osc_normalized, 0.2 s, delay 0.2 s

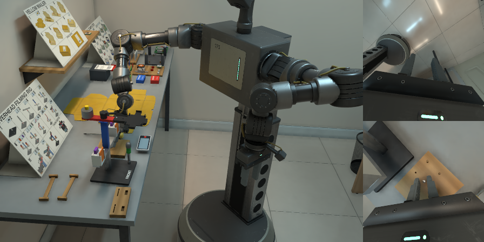R 568 -258 42, 48 15 -87, 30 -95 0, 18. L 419 461 257, 0 0 -100, 100 4 0, 42. Base. Camera 1160 1068 1002, -52 -69 -50, -81 58 4

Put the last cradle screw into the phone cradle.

[0.002, 0.002, -0.002, 0.000, 0.000, 0.000, 0.67, 0.000, 0.000, 0.000, 0.000, 0.000, 0.000, 0.24, 0.000, 0.000, 0.000]
